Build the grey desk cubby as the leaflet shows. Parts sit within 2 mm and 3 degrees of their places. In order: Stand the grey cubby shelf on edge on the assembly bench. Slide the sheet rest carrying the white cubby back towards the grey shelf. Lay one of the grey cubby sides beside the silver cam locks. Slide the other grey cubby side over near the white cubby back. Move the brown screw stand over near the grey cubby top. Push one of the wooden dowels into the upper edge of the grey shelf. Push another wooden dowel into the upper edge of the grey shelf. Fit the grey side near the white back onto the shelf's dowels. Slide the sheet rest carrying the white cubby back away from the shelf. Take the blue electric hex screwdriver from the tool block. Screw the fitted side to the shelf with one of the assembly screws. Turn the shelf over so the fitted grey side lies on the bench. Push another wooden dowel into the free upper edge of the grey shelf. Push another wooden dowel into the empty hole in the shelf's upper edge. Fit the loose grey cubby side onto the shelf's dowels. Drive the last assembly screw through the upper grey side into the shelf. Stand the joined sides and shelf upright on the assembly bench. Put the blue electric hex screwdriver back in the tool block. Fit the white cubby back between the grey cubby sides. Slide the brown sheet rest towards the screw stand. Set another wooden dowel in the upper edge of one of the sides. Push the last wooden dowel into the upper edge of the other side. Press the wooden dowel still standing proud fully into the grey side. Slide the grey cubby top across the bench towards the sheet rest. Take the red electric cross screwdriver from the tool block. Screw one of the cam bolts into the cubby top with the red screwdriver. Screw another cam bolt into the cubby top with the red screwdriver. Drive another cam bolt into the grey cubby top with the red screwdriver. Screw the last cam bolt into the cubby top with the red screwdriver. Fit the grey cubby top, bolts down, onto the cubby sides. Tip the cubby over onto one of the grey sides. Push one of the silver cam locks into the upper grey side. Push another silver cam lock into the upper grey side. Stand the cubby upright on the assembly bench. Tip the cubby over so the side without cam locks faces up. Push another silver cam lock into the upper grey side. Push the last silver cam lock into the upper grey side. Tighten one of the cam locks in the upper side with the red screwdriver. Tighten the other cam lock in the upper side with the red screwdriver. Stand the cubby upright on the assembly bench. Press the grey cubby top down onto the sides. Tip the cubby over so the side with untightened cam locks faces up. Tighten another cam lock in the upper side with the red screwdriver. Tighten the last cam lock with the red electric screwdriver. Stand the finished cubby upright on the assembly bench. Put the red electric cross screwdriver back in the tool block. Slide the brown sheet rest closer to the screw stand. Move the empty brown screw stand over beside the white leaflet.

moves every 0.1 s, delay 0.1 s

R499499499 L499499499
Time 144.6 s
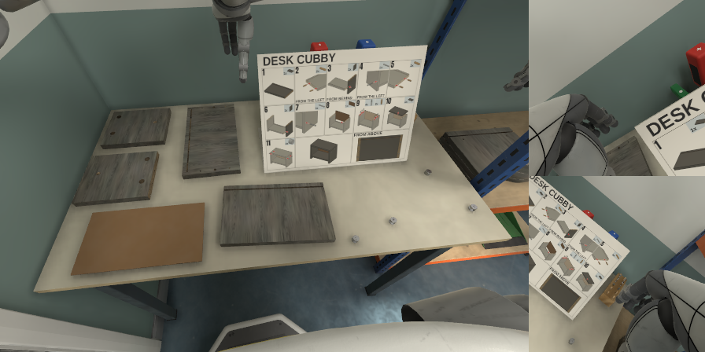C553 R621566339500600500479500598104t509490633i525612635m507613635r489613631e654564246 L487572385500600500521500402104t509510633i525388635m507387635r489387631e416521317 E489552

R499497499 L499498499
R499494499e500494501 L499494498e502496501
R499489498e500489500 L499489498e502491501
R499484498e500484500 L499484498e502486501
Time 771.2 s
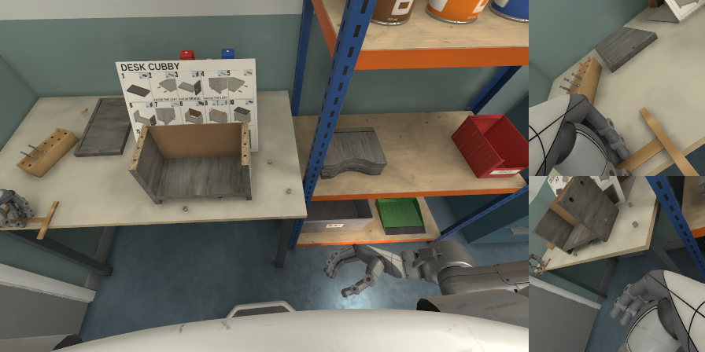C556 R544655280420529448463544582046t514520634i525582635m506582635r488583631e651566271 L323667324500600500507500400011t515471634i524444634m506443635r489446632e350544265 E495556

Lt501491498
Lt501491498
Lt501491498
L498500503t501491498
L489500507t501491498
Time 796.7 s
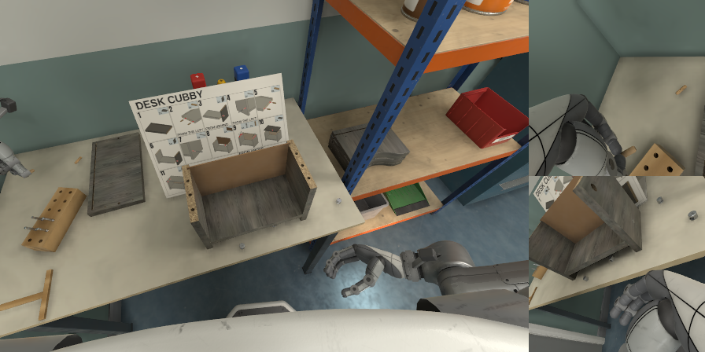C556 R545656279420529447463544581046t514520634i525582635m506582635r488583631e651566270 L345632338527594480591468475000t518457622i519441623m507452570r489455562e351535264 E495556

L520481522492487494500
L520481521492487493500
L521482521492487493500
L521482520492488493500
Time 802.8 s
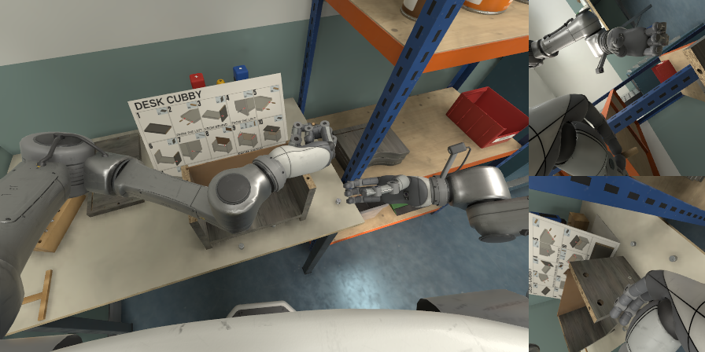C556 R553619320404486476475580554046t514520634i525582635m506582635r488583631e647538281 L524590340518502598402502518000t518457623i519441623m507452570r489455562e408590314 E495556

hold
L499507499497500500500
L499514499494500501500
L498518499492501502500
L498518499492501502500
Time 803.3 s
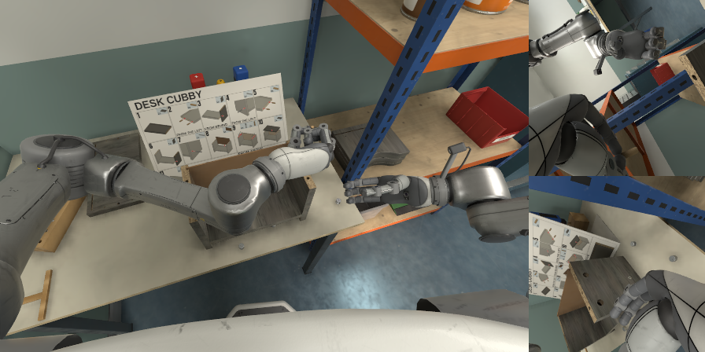C556 R553619320404486476475580554046t514520634i525582635m506582635r488583631e647538281 L524593340518507598402503518000t518457623i519441623m507452570r489455562e407591313 E495556

L498519499492500502500
L498519500492500502500
L499518500492500502500e499498501
L499518500492500502500
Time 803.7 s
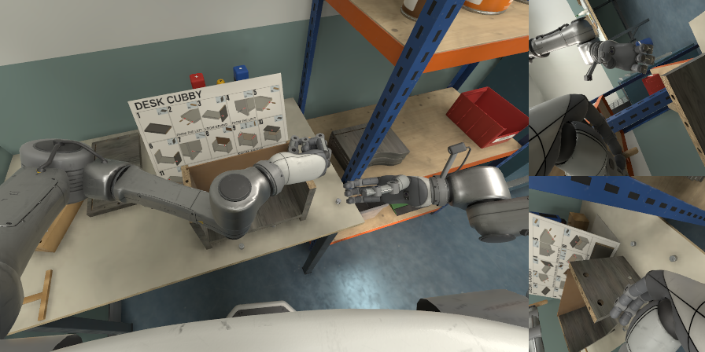C556 R553619320404486476475580554046t514520634i525582635m506582635r488583631e647538281 L524602340518518597402502518000t518457623i519441623m507452570r489455562e406593312 E495556

L499518500492500502500
L498517499493500502500
L498514499494501502500
L498511499495501502500
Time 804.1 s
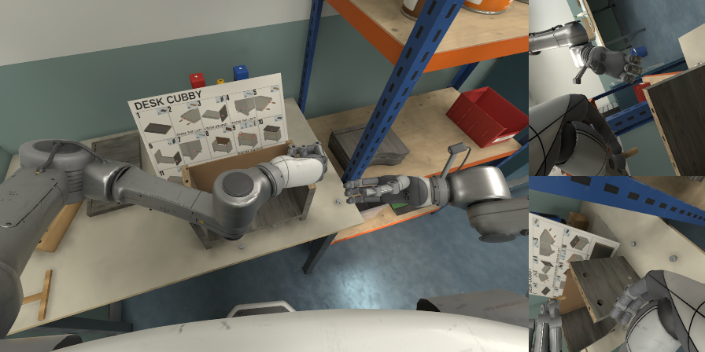C556 R553619320404486476475580554046t514520634i525582635m506582635r488583631e647538281 L524610341517529594402501518000t518457623i519441623m507452570r489455562e406593312 E495556

L499506500497500501500
hold
R499499498
hold
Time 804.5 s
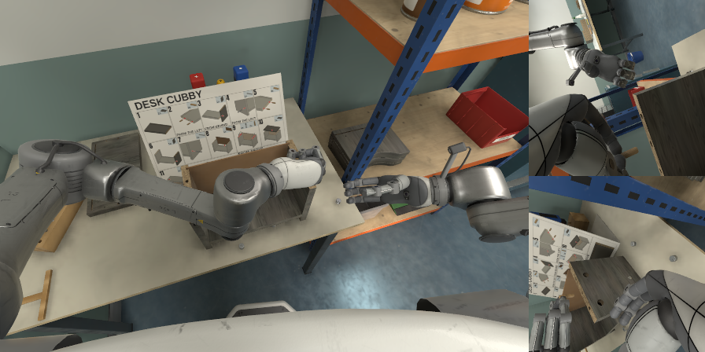C556 R553619320404486476475580554046t514520634i525582635m506582635r488583631e647538281 L524613341517534592402500518000t518457623i519441623m507452570r489455562e406593312 E495556

Le500495503
L499499498e502481511
Le505466519
Le509457523
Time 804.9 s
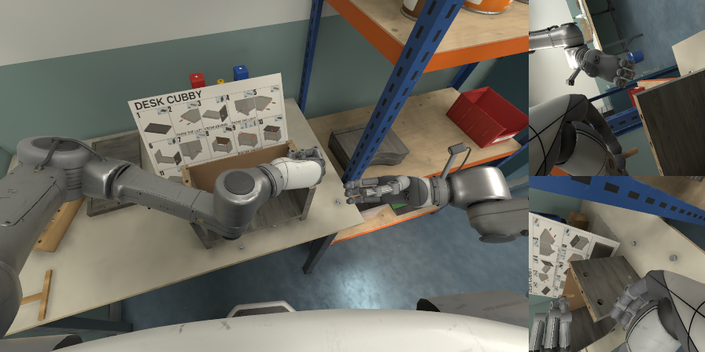C556 R553619320404486476475580554046t514520634i525582635m506582635r488583631e647538281 L524613341517534592402500518000t518457623i519441623m507452570r489455562e406590314 E495556

Le512455522
Le515453521
Le518453519
R499499499 Le518459515
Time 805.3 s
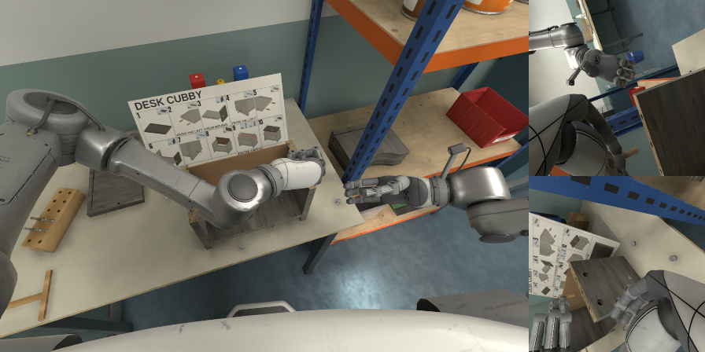C556 R553619320404486476475580554046t514520634i525582635m506582635r488583631e647538280 L524613341517533593402501518000t518457623i519441623m507452570r489455562e410572322 E495556

hold
hold
hold
hold
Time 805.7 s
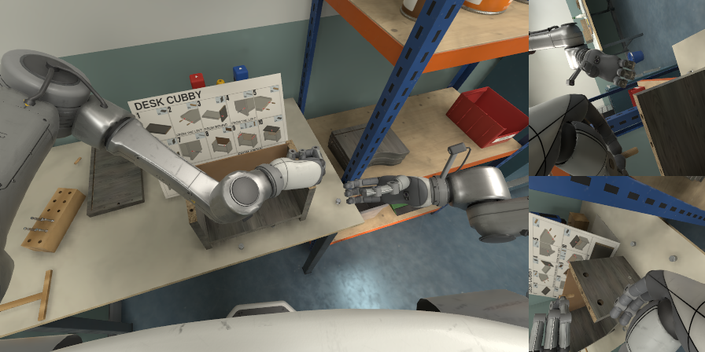C556 R553619320404486476475580554046t514520634i525582635m506582635r488583631e647538281 L524613341517534593402500518000t518457623i519441623m507452570r489455562e415562326 E495556

hold
L499501498501498499500
L499502498503496498500e506510500
L499503498504496497500
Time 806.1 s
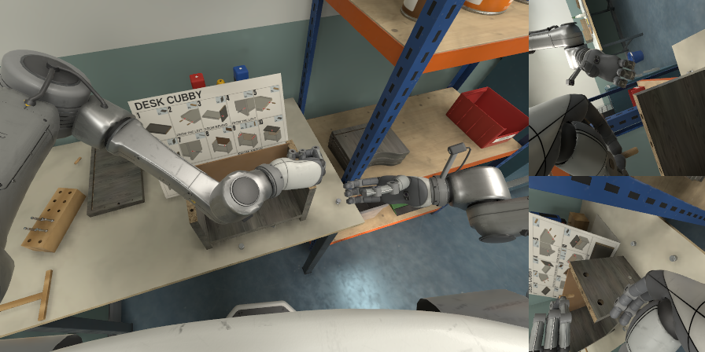C556 R553619320404486476475580554046t514520634i525582635m506582635r488583631e647538281 L524613341516533593401501517000t518457623i519441623m507452570r489455562e415563326 E495556

L499502498505496497500
L499502497505495497500
L499503497505495497500
L499504498504496497500
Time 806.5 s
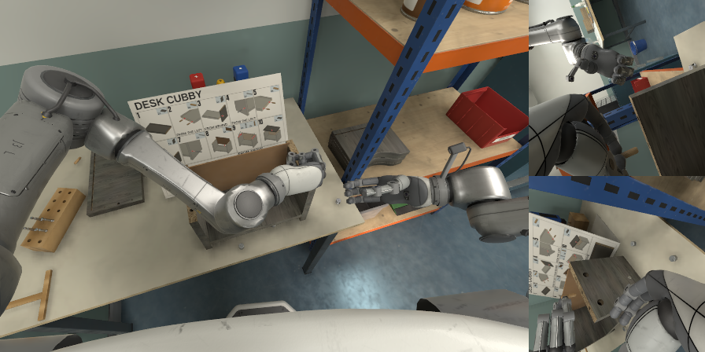C556 R553619320404486476475580554046t514520634i525582635m506582635r488583631e647538280 L523614340512527596401504511000t518457623i519441623m507452570r489455562e418569325 E495556

L499505498503497498500
L498505499502498499500
L498504498
L499502499
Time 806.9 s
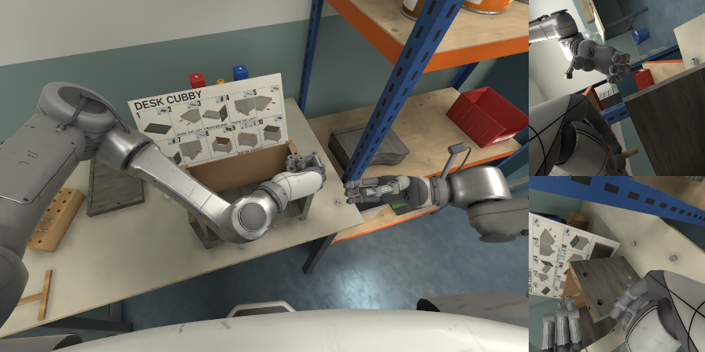C556 R553619320404486476475580554046t514520634i525582635m506582635r488583631e647538280 L523616340508523597400506507000t518457623i519441623m507452570r489455562e419575324 E495556

hold
hold
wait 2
L499500499
L499501499
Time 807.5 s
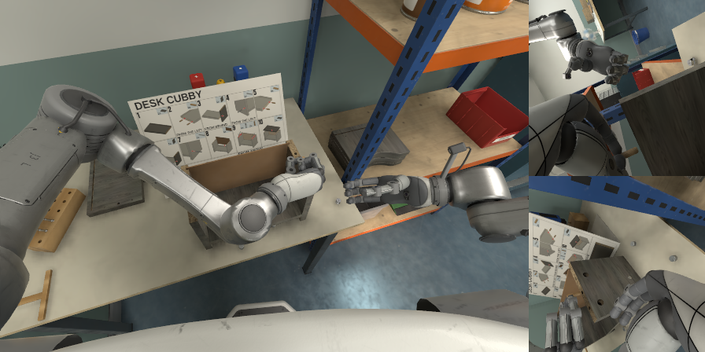C556 R553619320404486476475580554046t514520634i525582635m506582635r488583631e647538280 L523617340508522597400506507000t518457623i519441623m507452570r489455562e419575324 E495556

L499501499
hold
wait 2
L499500499
L499501499e502498501
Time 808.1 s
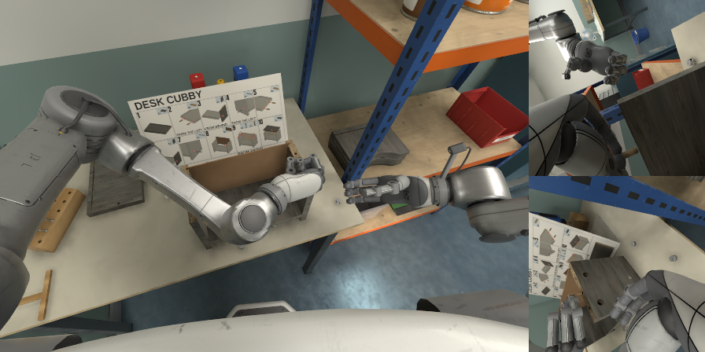C556 R553619320404486476475580554046t514520634i525582635m506582635r488583631e647538280 L523618340508522597400506507000t518457623i519441623m507452570r489455562e419576324 E495556

hold
L499500499
L499501498
L499501498
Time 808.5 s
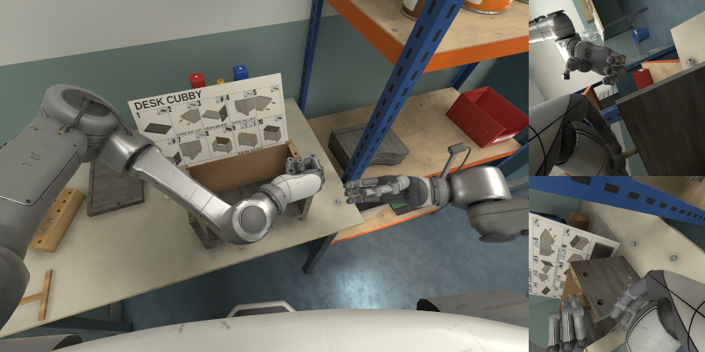C556 R553619320404486476475580554046t514520634i525582635m506582635r488583631e647538280 L523618340508522597400506507000t518457623i519441623m507452570r489455562e420575324 E495556

L499501499
L499501499
hold
hold
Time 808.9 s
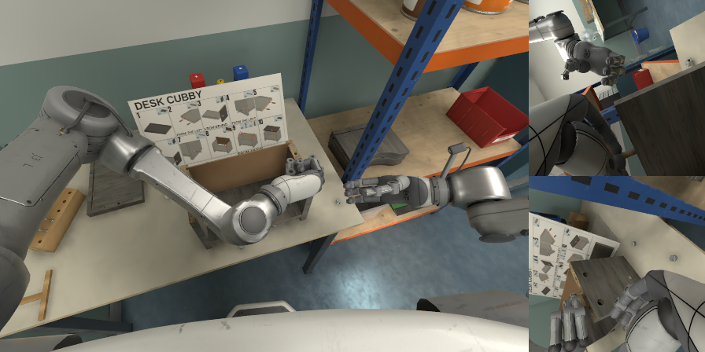C556 R553619320404486476475580554046t514520634i525582635m506582635r488583631e647538281 L523619340508522597400506507000t518457623i519441623m507452570r489455562e420576324 E495556

hold
Lt500497499i500502499
L499499499t500500501i500501500
Lt500501500i500499500
hold
Lt500502500i500498500
Lt500502500i500498500
Lt499505500i499495500m500500501
Lt499508500i499493500m500501505r500501504
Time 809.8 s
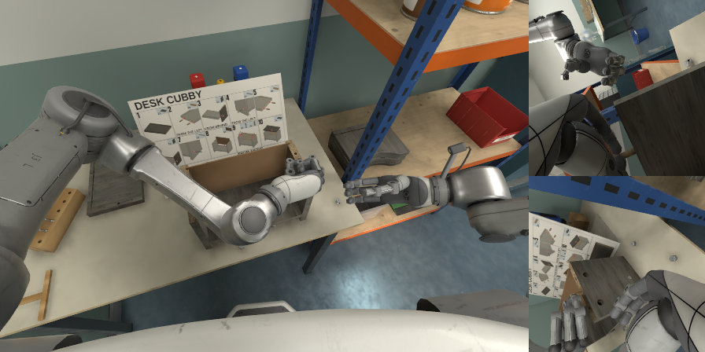C556 R553619320404486476475580554046t514520634i525582635m506582635r488583631e647538280 L523619340508523597400506507000t518459623i519439623m507452570r489455562e420576324 E495556

Lm500500506r500501506
Lm500500506r500501506
Lm500500502r500500505
Lm500500502
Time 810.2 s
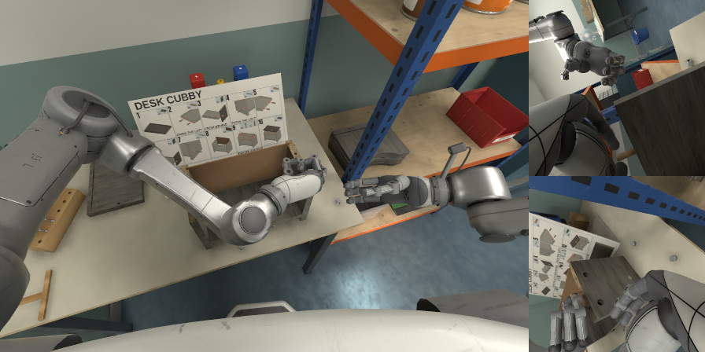C556 R553619320404486476475580554046t514520634i525582635m506582635r488583631e647538280 L523619340508522597400506507008t517467623i518432624m507452576r489456568e420576324 E495556

Lm500500502r500500502
hold
Lm500500502
Lm500500502
hold
L499494499
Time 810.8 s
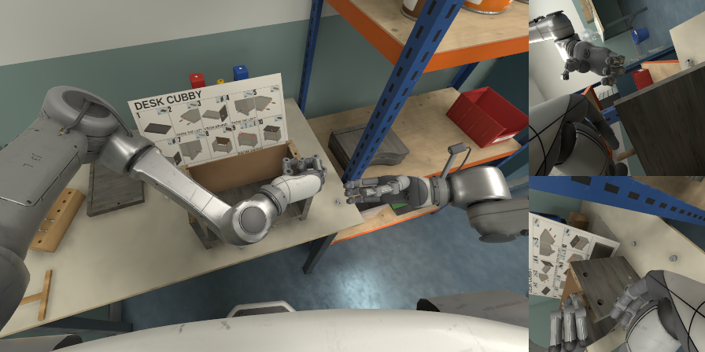C556 R553619320404486476475580554046t514520634i525582635m506582635r488583631e647538280 L523619340508522597400506507009t517467623i518432624m507453580r489456571e420576324 E495556

L499485499
L499475499e500482505
L499467499e500477506
L496461500500498499500e496474506
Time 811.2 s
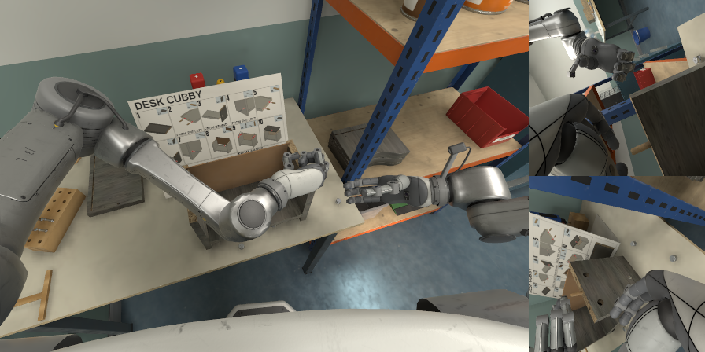C556 R553619320404486476475580554046t514520634i525582635m506582635r488583631e647538280 L523612340508523597400506507009t517467623i518432624m507453580r489456571e419573325 E495556

L489455502500496498500e490475503
L478459506500493495500e483480499
L465472511500488491500e474494494
L457484514499485489500e469507489
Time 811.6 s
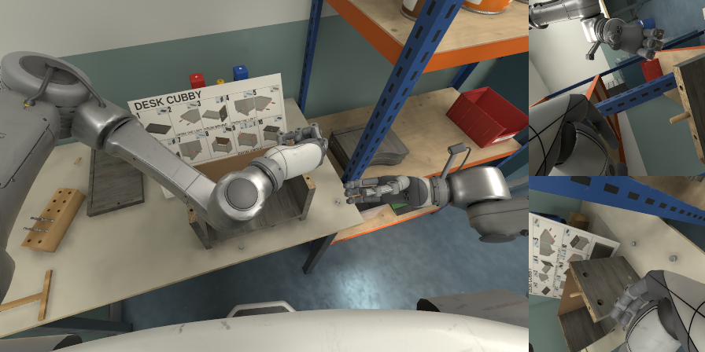C556 R553619320404486476475580554046t514520634i525582635m506582635r488583631e647538281 L517596342502523597401511500009t517467623i518431624m507453580r489456571e415563326 E495556

L454490516499484488500e468512486
L453491516500483489500e470510486
L454491516500483489500e471509485
L455491515500484489500e472508484
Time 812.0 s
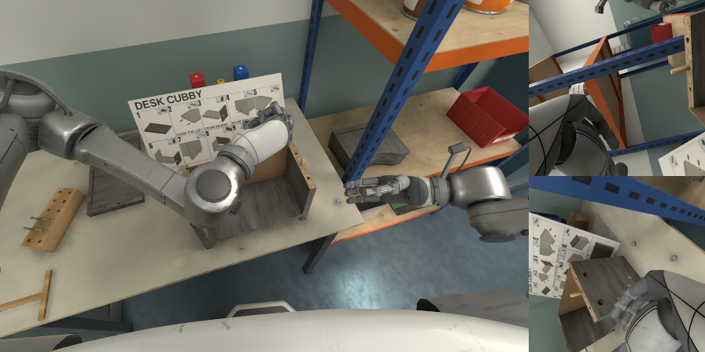C556 R553619320404486476475580554046t514520634i525582635m506582635r488583631e648538280 L498591349484526595406527477009t517467623i518431624m507453580r489456571e402565321 E495556

L454492515499484489500e473504484
L453494514499484489500e473504483
L452496511499484488500e473506481
L451501508499484488500e473509479
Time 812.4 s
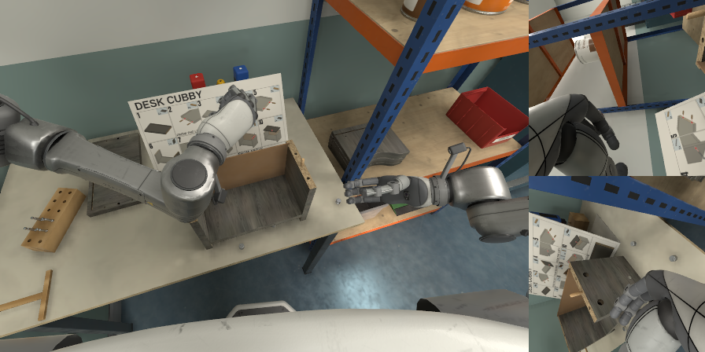C556 R553619320404486476475580554046t514520634i525582635m506582635r488583631e647538281 L478589355468532589419540457009t517467623i518431624m507453580r489456571e390567314 E495556

L451506505498484488500e474509478
L450510502498485488500e473509475
L449512500498485487500e472507473
L449513500497486487500e474506471
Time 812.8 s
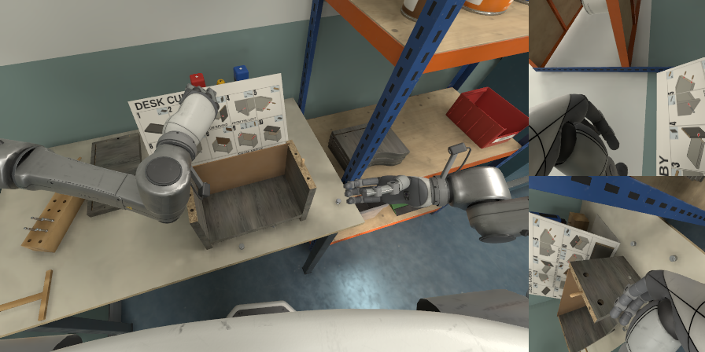C556 R553619320404486476475580554046t514520634i525582635m506582635r488583631e647538281 L457592357457541580439552440009t517467623i518431624m507453580r489456571e379570304 E495556

L449513500497486487500e475502471
L449514500497485488500e475501471
L449514500498485487500e477499471
L449514500497486487500e478496470
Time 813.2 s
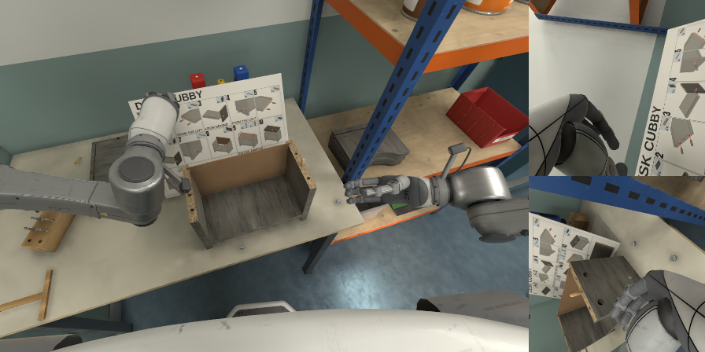C556 R553619320404486476475580554046t514520634i525582635m506582635r488583631e648538281 L436599357450553568463558428009t517467623i518431624m507453580r489456571e368572292 E495556

L448514499497486488500e478494469
L448513499497486488500e480492470
L448514500497485487500e482490472
L449514500497485487500e484488474
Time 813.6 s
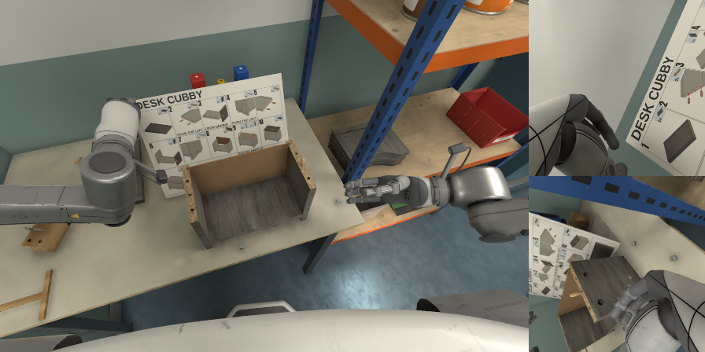C556 R553619320404486476475580554046t514520634i525582635m506582635r488583631e648537281 L415605356449565556489559420009t517467623i518431624m507453580r489456571e358569278 E495556

L449514500497486487500e486487474
L451515501497486488500e489490478
L453516503498485488500e492491484
L457518505498485488500
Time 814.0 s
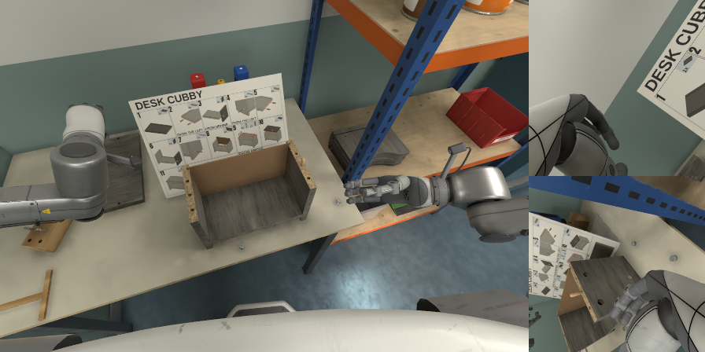C556 R553619320404487476475580554046t514520634i525582635m506582635r488583631e648538281 L394612356452577542517555418009t517467623i518432624m507453580r489456571e352564267 E495556

L461520507497485488500
L464522510497485489500
L468524512498484489500
L470526512498484489500
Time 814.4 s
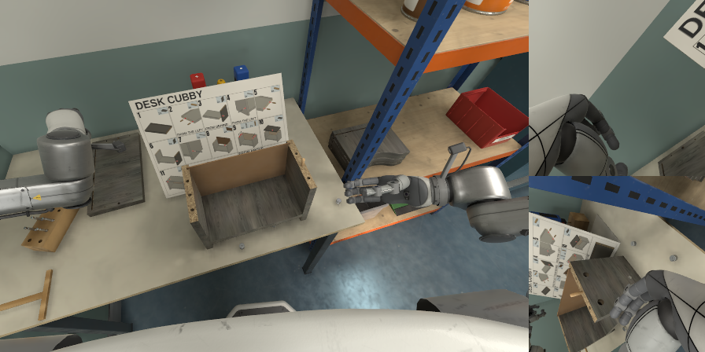C556 R553619320404487476475580554046t514520634i525582635m506582635r488583631e648538281 L378622360458586529543547423009t517467623i518431624m507453580r489456571e351563264 E495556

L470526512497484489500e505508510
L471525513497485490500
L471525513498485490500
L470526512498485489500
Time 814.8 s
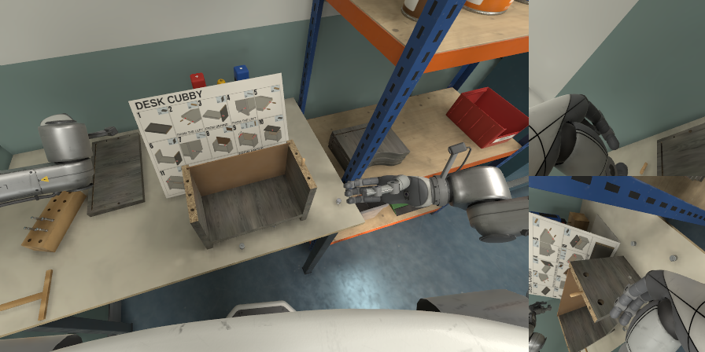C556 R553619320404487476475580554046t514520634i525582635m506582635r488583631e648538281 L366633364467593517566536434009t517467623i518431624m507453580r489456571e353566267 E495556

L470526512498484489500
L470526513498484489500
L470526513497485489500
L470526513497485490500e513512519
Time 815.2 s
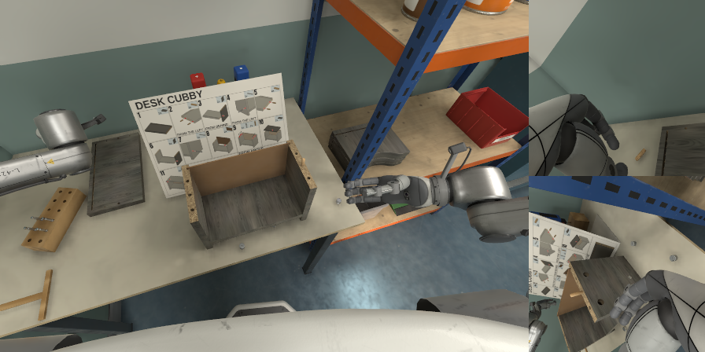C556 R553619320404487476475580554046t514520634i525582635m506582635r488583631e648538281 L354645369480598508584521450009t517467623i518432624m507453580r489456571e356572271 E495556

L471525513498485490500e515512522
L473523512498486491500
L476520510498488492500
L481517507499490494500
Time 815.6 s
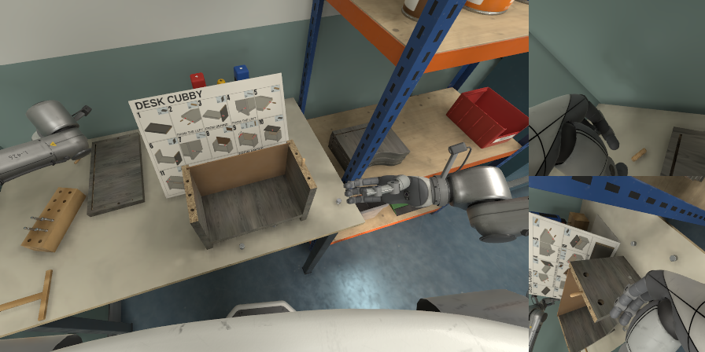C556 R553619320404487476475580554046t514520634i525582635m506582635r488583631e648537280 L342655374494600502595506469009t517467623i518431624m507453580r489456571e361577279 E495556

L486513505499493495500
L492507503499496497500
L497502502500498499500
hold
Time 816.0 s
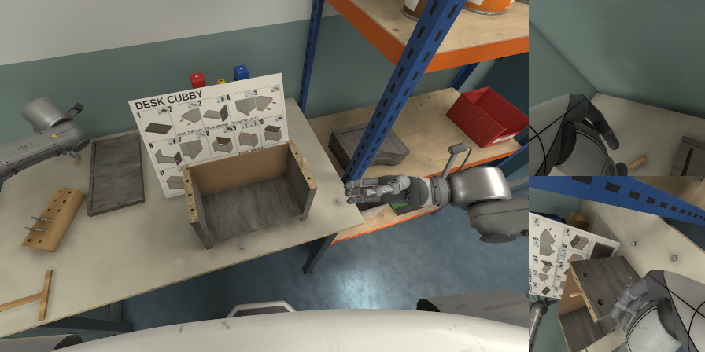C556 R553619320404487476475580554046t514520634i525582635m506582635r488583631e648537280 L337660376501600500597499478009t517467623i518432624m507453580r489456571e366581284 E495556

L501499499
hold
L500504499500502500500
L499512499500504501500
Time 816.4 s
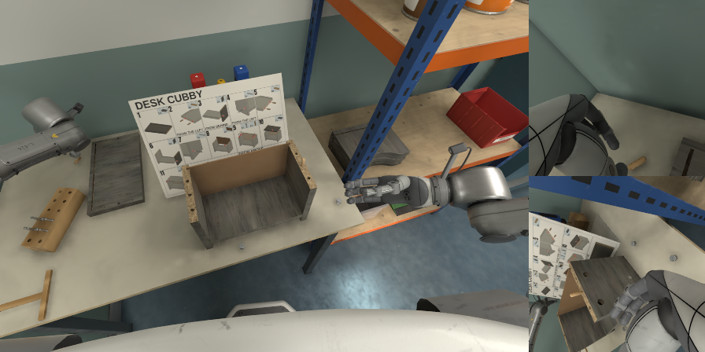C556 R553619320404487476475580554046t514520634i525582635m506582635r488583631e648537280 L337660376500600500598500478009t517467623i518432624m507453580r489456571e366581284 E495556

L499517498500505501500
L499516498500504500500
L499512498500503500500
L499508498
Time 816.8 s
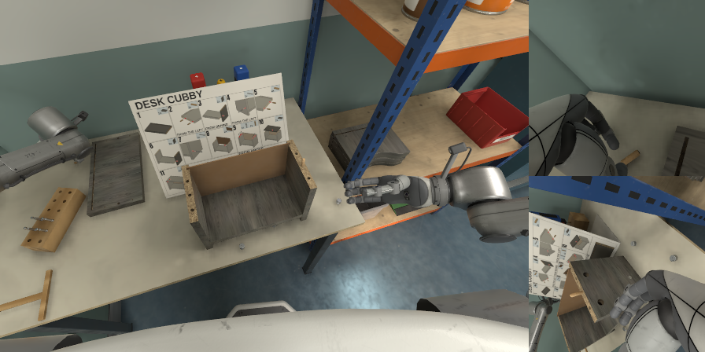C556 R553619320404487476475580554046t514520634i525582635m506582635r488583631e648537280 L337667376500600500596500472009t517467623i518432624m507453580r489456571e368584284 E495556

L500507499
L501506499
L501505499
hold
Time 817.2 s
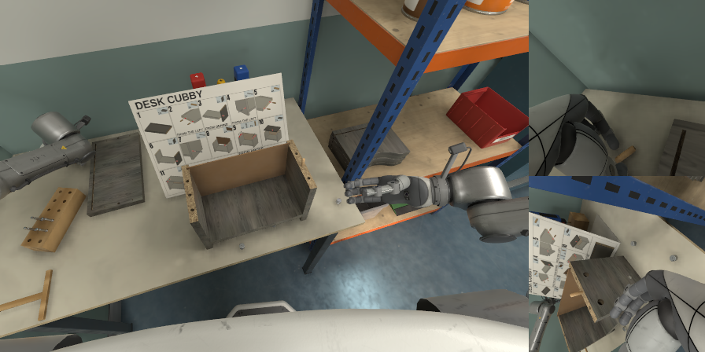C556 R553619320404487476475580554046t514520634i525582635m506582635r488583631e648537280 L336670376500600500596500471009t517467623i518432624m507453580r489456571e369586285 E495556

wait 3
L500500499
hold
L500501499
Lt500500499
hold
Li499500501
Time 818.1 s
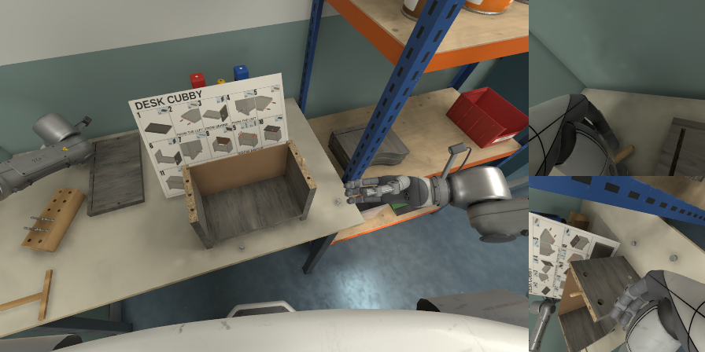C556 R553619320404486476475580554046t514520634i525582635m506582635r488583631e648538281 L336671376500600500596500471008t517467622i518432623m507453580r489456571e369587285 E495556

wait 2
Lt500498501i500502501
Lt501496500i501505500
Lt501496500
Lt501495500i501505500
Lt501496500i500504500
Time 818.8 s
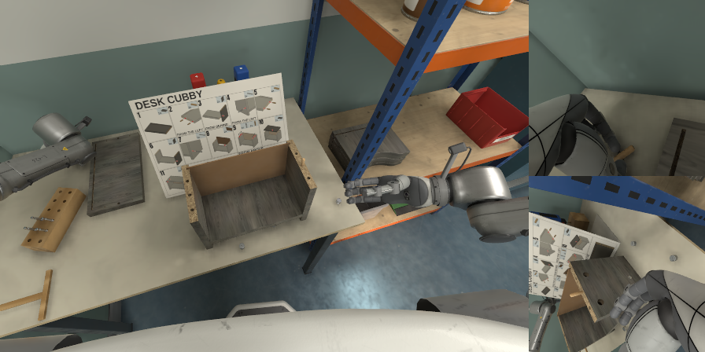C556 R553619320404486476475580554046t514520634i525582635m506582635r488583631e648538281 L336671376499600500596501471003t517463622i519437623m507453580r489456571e369587285 E495556

Lt501496501i500504501
Lt501496500i500504501
Lt501495500i500504501
Lt500498499i500501499
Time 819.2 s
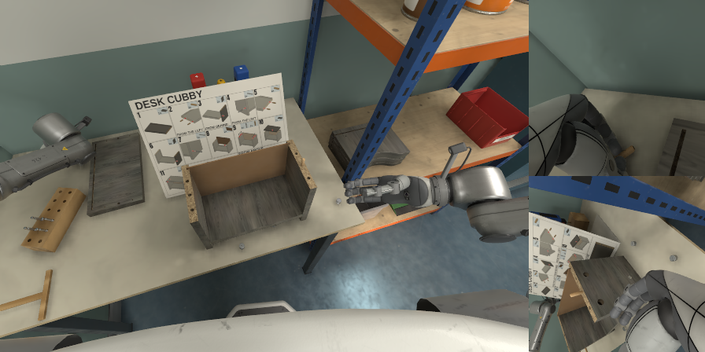C556 R553619320404486476475580554046t514520634i525582635m506582635r488583631e648538281 L336670376499600500596501471000t518459623i519440624m507453580r489456571e369587285 E495556

Lt500496498i501504497m500500497r500500497
Lt500496498
Lt501494498i501505498m500500496r500500497
Lt500495499m500500497r500500497
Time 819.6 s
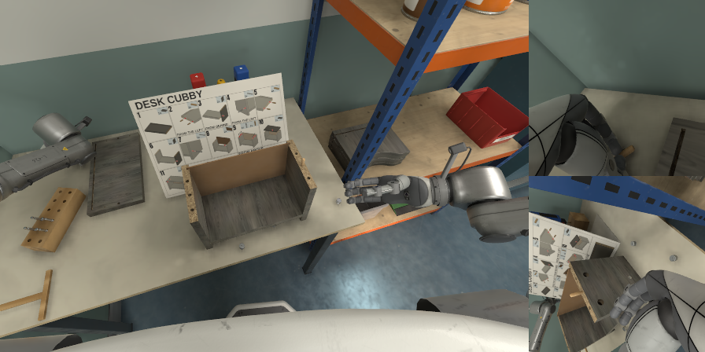C556 R553619320404486476475580554046t514520634i525582635m506582635r488583631e648538280 L336671376500600500596500471000t518458622i520441623m507453577r489456568e369587285 E495556

Lm500500497r500500497
Lm500500497r500500497
Lt500495498m500500497r500499497
hold
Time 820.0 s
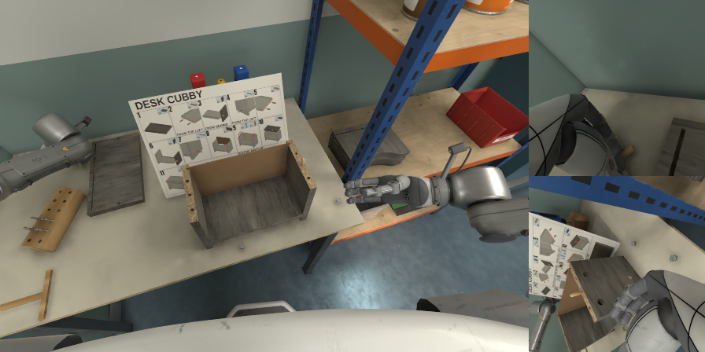C556 R553619320404486476475580554046t514520634i525582635m506582635r488583631e648537281 L336671376500600500596500471000t518458622i520441623m507453573r489456565e369587285 E495556

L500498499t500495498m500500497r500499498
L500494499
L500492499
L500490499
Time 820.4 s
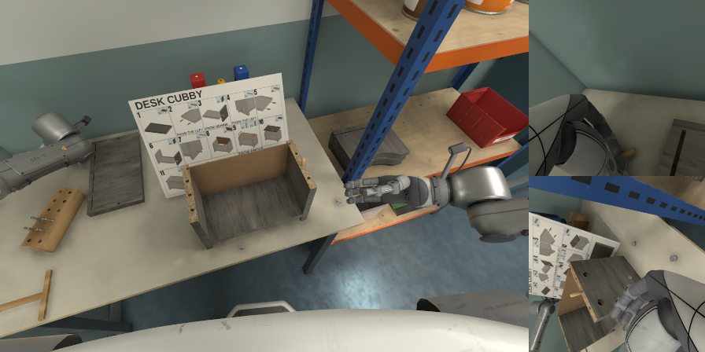C556 R553619320404487476475580554046t514520634i525582635m506582635r488583631e648537280 L336669376500600500596500471000t518458622i520441623m507453570r489455562e369586285 E495556

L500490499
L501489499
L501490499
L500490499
